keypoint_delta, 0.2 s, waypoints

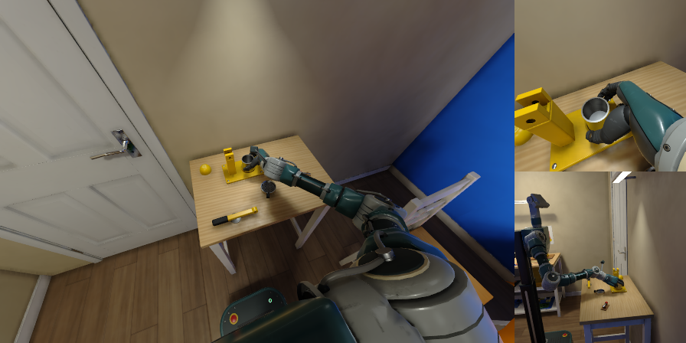R -39 596 529, -66 71 24, 32 -1 95, 71, tips 16 4 124, 24 90 125, 6 90 125, -10 42 59, -22 41 53. Camera 651, 0 78 62, 100 0 0

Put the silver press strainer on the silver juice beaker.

R500499500499501495502500504t500499500i500501500m500501500r500499504l501497504
